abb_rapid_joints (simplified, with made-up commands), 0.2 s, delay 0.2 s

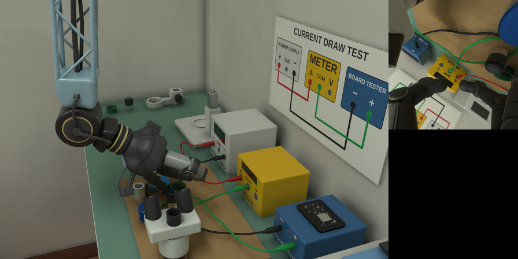R joints 32 49 4 137 9 -60 -132, 596 -315 856, 65 -47 -59, 16 85 -51, 21, tips 0 -24 158, 30 123 159, 0 21 160, -30 122 159. Torso joints 549. Camera 101 -793 1321, 64 62 -45, 69 -72 -1
MoveAbsJ [31.7,49.3,4.4,136.9,8.8,-60.3,-131.7], v10, fine, tool0;
g_MoveTo 21.4;
Set_thumb [0.0,-23.5,157.7];
Set_index [30.3,122.9,158.5];
Set_middle [0.0,21.1,159.9];
Set_ring [-30.3,121.9,159.5];
Set_torso [549.0];

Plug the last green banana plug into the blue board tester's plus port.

MoveAbsJ [32.6,47.3,4.7,138.1,8.5,-59.6,-132.1], v80, fine, tool0;
g_MoveTo 21.3;
Set_thumb [0.0,-23.3,157.6];
Set_index [30.3,127.2,153.4];
Set_middle [0.0,21.2,159.8];
Set_ring [-30.3,125.5,156.1];
